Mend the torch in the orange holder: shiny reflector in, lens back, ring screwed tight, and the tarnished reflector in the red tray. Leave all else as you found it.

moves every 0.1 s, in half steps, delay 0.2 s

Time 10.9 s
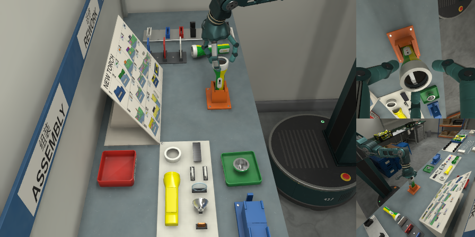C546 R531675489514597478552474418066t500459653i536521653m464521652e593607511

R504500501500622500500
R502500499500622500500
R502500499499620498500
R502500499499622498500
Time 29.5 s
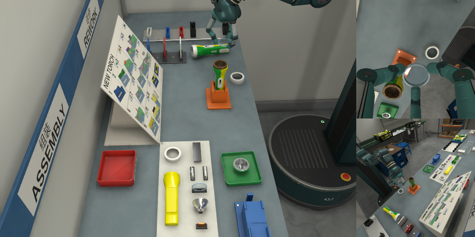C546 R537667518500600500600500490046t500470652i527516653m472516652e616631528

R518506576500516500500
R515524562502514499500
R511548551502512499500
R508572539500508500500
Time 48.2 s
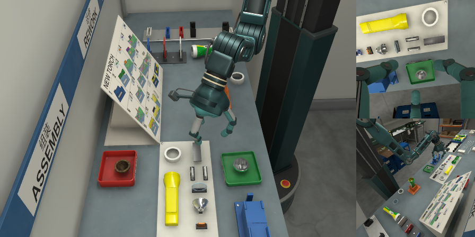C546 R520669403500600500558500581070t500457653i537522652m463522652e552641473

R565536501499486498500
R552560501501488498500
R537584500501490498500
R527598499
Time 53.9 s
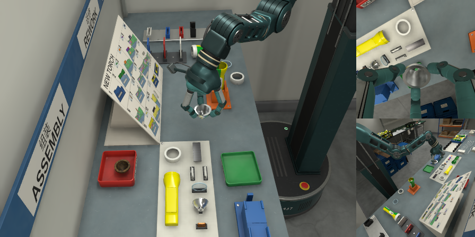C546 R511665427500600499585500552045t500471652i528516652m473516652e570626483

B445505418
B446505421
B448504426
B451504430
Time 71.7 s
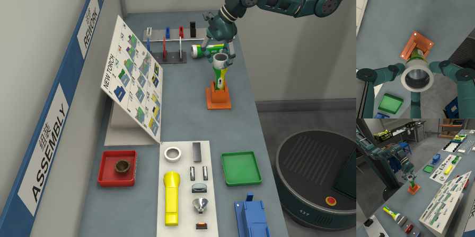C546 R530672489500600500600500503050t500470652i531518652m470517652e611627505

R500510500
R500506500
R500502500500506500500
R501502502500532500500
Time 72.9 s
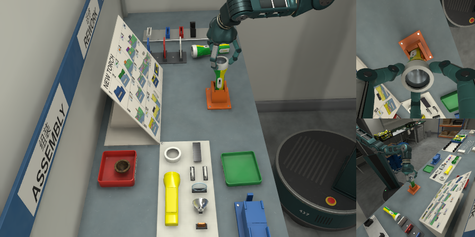C546 R530674490500600499536500407050t500470652i531518652m470517652e599612495

R501502502500520500500i489494497m512495496
Rm512495496
Rm512495497
Rt500507498i491495498m509496498
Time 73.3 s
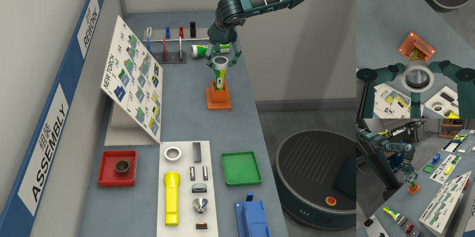C546 R531674490499600500515500401050t500470652i531518652m470517652e595604493

Rt500503499i496498499m504498499
Rt500499500i501500500m499500500
Rt500499500
R500502500498494499500t500498500i501501500m499501500
R500502500495470497500t500498500i502501500m498501500
R498500501489442497500t500494500i504503500m496503500
R500500500486414493500t500491500i506503500m495503500
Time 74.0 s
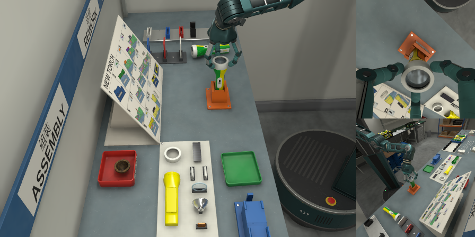C546 R531674490500600499519499402055t500468652i533519652m468518652e596607494

R498498501483394490500i504502500m497502500
R498500501483382484500i501500500
R496500499487382483500i499499500
R495500497492394486500
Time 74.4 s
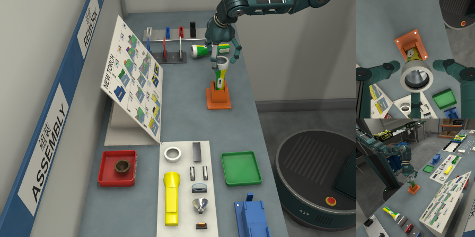C546 R531674490510599492574487434067t500459652i538522652m464521652e601617501

R497500497497412490500
R498498499499444496500
R500498500500478500500
R502500501500496500500
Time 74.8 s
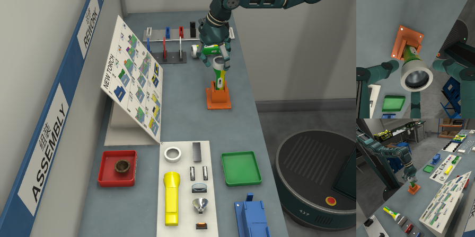C546 R530674489524597500597476499067t500458652i537521652m464521652e598613503

R502500501
Rt500502500i499499500m501499500
Rt500505500i496498500m504498500
hold
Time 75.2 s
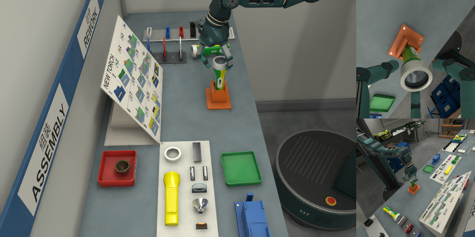C546 R530674489524597501597476504067t500458652i536521652m464521652e598613503

Rt500505500i496498500m504498500
R500500500500504500500t500505500i496498500m504498500
R501500502500528500500t500505500i496498500m504498500
R501500502500558500500t500501500i496498500m500500501
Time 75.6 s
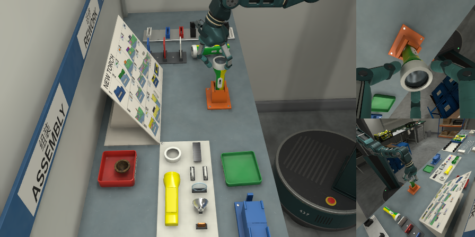C546 R530674489524597501597476504057t500464652i532519652m468519652e598613503

R503502503500588500500t500503499i497498499m504498499
R503502503500608500500t500508498i492495498m510494497
R503500503500620500500t500512496i487493496m515491495
R502500501500622500500t500512496
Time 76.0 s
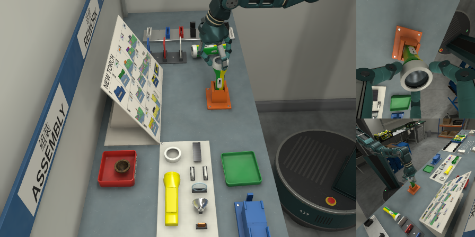C546 R530674489522597489588476458054t500465653i530518652m469518653e598613502

R502500501500622500500
R504500499500622500500i487493496
R504500499500622500500
R502500499499622498500
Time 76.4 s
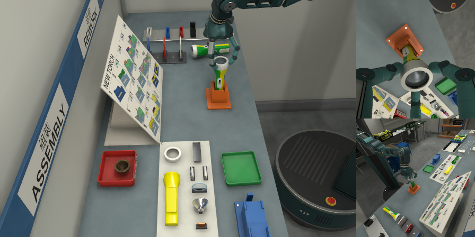C546 R531674490505597476523476406052t500467652i530517652m470517652e596609501

R501500498498622499500
R501500498498622501500
R501500498500624500500
R499500496500622500500
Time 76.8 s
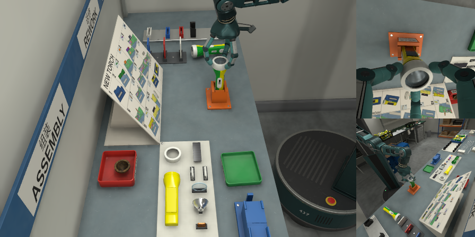C546 R531674489485597481441476423052t500466652i530517652m470517652e593605501

R499500496498622501500
R499500496498622501500
R497500497498622501500
R495500497498624501500
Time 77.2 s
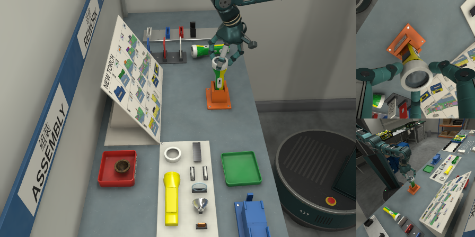C546 R531675489476597500403476498052t500466652i530517652m470517652e592603502

R495500497499624502500
R496500499501624502500
R494500500499624502500
R494500502499622502500
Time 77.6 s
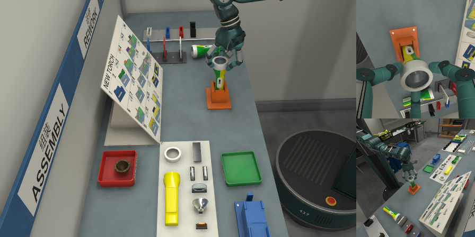C546 R531675489485597519438476574052t500466652i530517652m470517652e593607503

R494500502499622502500
R493500504501622502500
R493500504501624502500
R495500503501622502500
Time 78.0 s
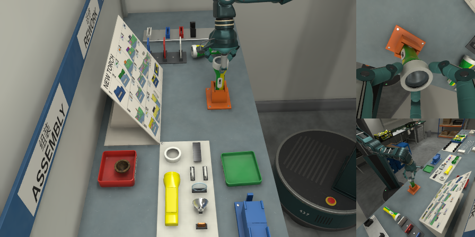C546 R531675489505597524518476595052t500466652i530517652m470517652e596611504

R497500503501608502500
R499500502501590502500
R499498502501556502500
R500498500500524500500
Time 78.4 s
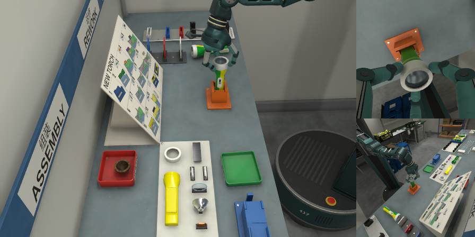C546 R530675489521597512583476551052t500466652i530517652m470517652e598613504

hold
Rt500511497m513491495
hold
Rm513491495
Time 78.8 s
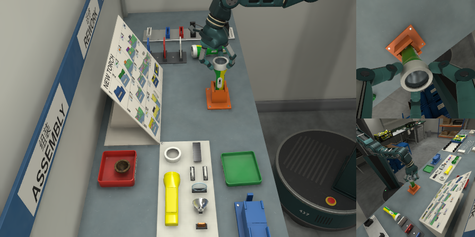C546 R530675489523597508590476535052t500466652i530517652m470517652e598613504

Rm513491495
Ri488492495m513491495
R502498499i488492495m513491495
Ri488492495m513491495
Ri488492496m513491495
Ri488492496m513491495
Rt500507499i493495498m508494498
Rt500501500i499499500m501499500
Rt500499500i501500500m499500500
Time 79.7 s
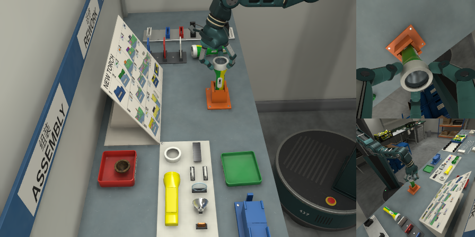C546 R530675489522597508590476535053t500466653i530517652m470518653e598614504

Rt500499500i501501500m499501500
R501498502502486499500t500498500i501501500m499501500
R502498499502458499500t500498500i502501500m498501500
R503500497500426500500t500494500i504503500m496502500
R503500497500400500500
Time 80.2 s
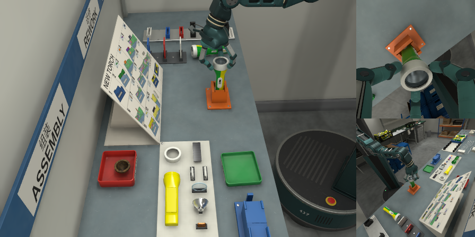C546 R531674489522597511587476542057t500464653i532518652m468519653e598613504

R502500499500384500500
R502500499498380501500
R502500501499378498500
R502500501500378500500
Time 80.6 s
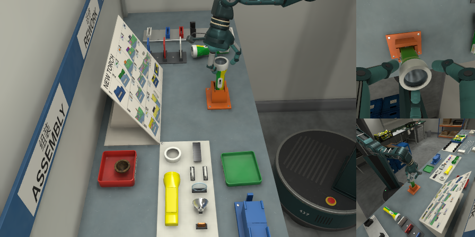C546 R531674489509597523536475590066t500458653i536521652m464521653e597612504

R502498501500378500500
R504500501500378500500
R502498501499378498500
R503500503499378498500
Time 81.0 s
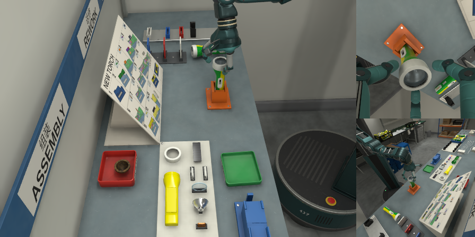C546 R531674489488597522452475584066t500458653i536521652m464521653e594608504

R501498502500378500500
R501500502500378500500
R501500502500378500500
R501500502500378500500
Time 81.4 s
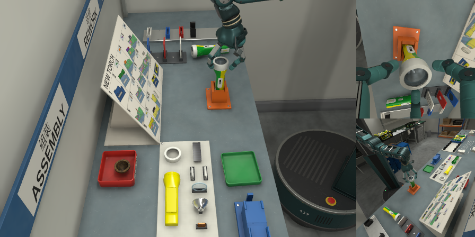C546 R531675489476597504404475515066t500458653i536521652m464521653e592604503

R501500502502378499500
R498498501502378499500
R498500501500378500500
R496500501500376500500
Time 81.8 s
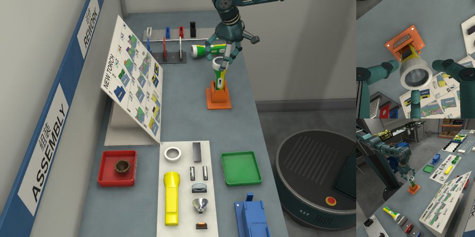C546 R531674489482597484428475436066t500458653i536521652m464521653e593605501

R498500501502378499500
R498500501502378499500
R498500501500378500500
R498500499500378500500
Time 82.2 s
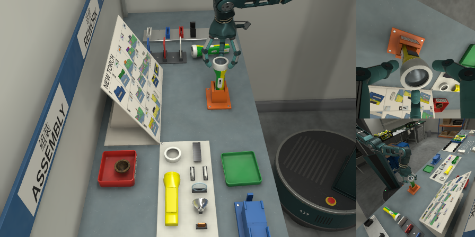C546 R531674489502597476505476403066t500458653i536521652m464521653e595608501

R498500499501378502500
R499500498501378502500
R499500498500386500500
R498500499500400500500
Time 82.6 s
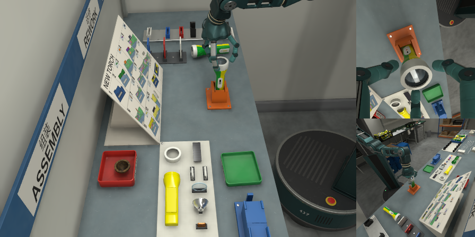C546 R531675489520597486579476444066t500458653i536521652m464521653e598613502

R500500500500426500500
R500500500498460501500
hold
R501500502500500500500
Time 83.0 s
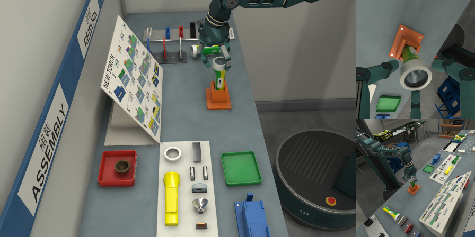C546 R530674489524597501597476502066t500458653i536521652m464521653e598613503

hold
hold
hold
Rt500502500i499499500m502499500
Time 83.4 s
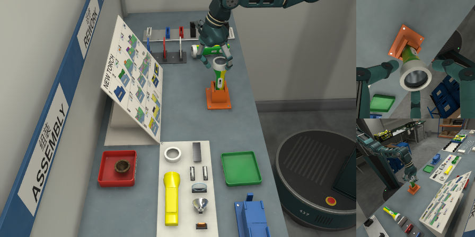C546 R530674489524597501597476504066t500458653i536521652m464521653e598614503

Rt500506500i496498500m505497500
hold
R500500500500506500500t500506500i496498500m505497500
R500500500500532500500t500506500i496498500m505497500
R501500502500562500500t500501500i496498500m501500500
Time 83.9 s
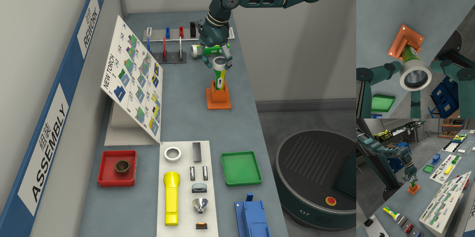C546 R530674489524597500597476502057t500464653i532519652m469518653e598614503

R503500503500590500500i499499500
R503500503500608500500t500509497i491495497m511494496
R503500503500618500500t500518494i483490493m521488491
R503500503500620500500t500523491i476486489m527484487
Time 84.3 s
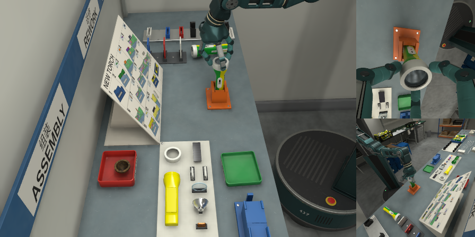C546 R531675489520597486581476447054t500464653i530517652m469518653e598613502

R504500501500620500500t500522492m526485488
R504500499500620500500
R504500499499618498500
R504498499499618498500
